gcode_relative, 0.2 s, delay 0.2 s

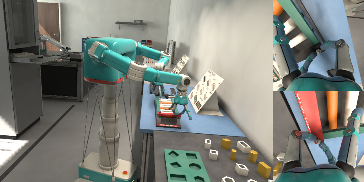R 561 -210 74, 0 0 -100, 64 76 0, 13, tips 0 -16 111, 92 0 112, 0 10 111, -96 0 108. L 333 150 75, 1 0 -100, -87 -50 0, 19, tips 0 16 111, 95 0 109, 0 -16 111, -95 0 110. Base. Camera 696 -1468 559, -30 91 -27, 94 33 6

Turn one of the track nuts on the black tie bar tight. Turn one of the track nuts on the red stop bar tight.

T1 G91 G1 X0.0 Y0.0 Z0.0 A0.0 B0.0 C0.0 S0.0
T1 M100 (thumb) 0.0 13.8 -12.3
T1 M100 (index) -5.5 0.0 4.5
T1 M100 (middle) 0.0 -18.6 -21.1
T1 M100 (ring) 3.7 0.0 3.7
T2 G91 G1 X0.0 Y0.0 Z0.0 A0.0 B0.0 C0.0 S18.9
